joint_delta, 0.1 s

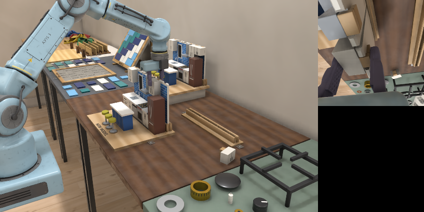R joints -31 44 -35 80 5 75 61, 638 110 202, 0 0 -100, 100 0 0, 41. Torso joints 584. Base. Camera 88 -906 568, 44 82 -38, 88 -48 -2

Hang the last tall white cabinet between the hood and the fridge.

R500500500501501499500510 B500500500
